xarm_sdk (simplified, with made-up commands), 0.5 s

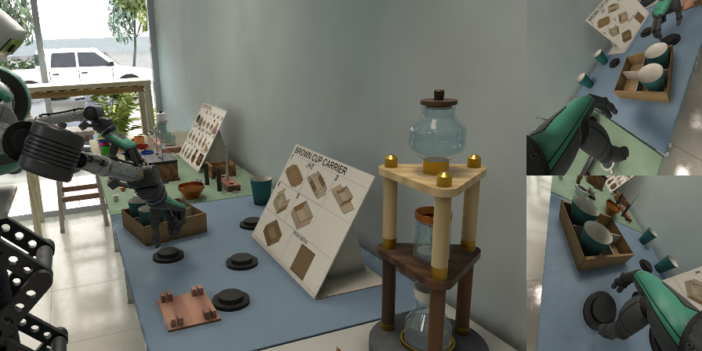R 439 -125 60, -1 0 -100, 64 77 -1, 69, tips 15 4 125, 24 89 126, 6 89 126, -10 40 66, -22 39 59. L 388 319 151, -1 -1 -100, -84 55 0, 62, tips 15 -8 125, 24 -85 125, 7 -85 125, -10 -40 66, -22 -39 59. Base. Camera 251 -1436 557, 33 91 -25, 94 -35 -4
right.set_servo_cartesian([438.8, -124.9, 59.7, -179.7, -0.3, 140.3])
right.set_gripper_position(615)
right.move_thumb(15.0, 4.4, 124.7)
right.move_index(23.6, 89.0, 125.8)
right.move_middle(6.4, 88.7, 125.5)
right.move_ring(-9.8, 40.0, 66.1)
right.move_little(-21.7, 39.1, 59.5)
left.set_servo_cartesian([388.2, 318.7, 150.8, 179.7, -0.5, -123.2])
left.set_gripper_position(552)
left.move_thumb(14.7, -7.8, 124.6)
left.move_index(23.9, -85.2, 125.2)
left.move_middle(6.6, -85.0, 125.4)
left.move_ring(-9.9, -39.9, 65.9)
left.move_little(-21.5, -38.9, 59.4)
base.move(0.0, 0.0, 0.0)

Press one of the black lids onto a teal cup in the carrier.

right.set_servo_cartesian([439.2, -124.9, 28.5, -179.7, -0.3, 140.3])
right.set_gripper_position(613)
right.move_thumb(15.1, 5.0, 124.7)
right.move_index(23.5, 88.8, 125.9)
right.move_middle(6.3, 88.6, 125.5)
right.move_ring(-9.8, 40.0, 66.2)
right.move_little(-21.5, 39.1, 59.5)
left.set_gripper_position(550)
left.move_thumb(14.8, -7.6, 124.7)
left.move_index(23.8, -85.9, 125.2)
left.move_middle(6.7, -85.2, 125.5)
left.move_ring(-9.9, -39.8, 65.8)
left.move_little(-21.3, -38.8, 59.4)
base.move(0.2, 0.0, 0.0)
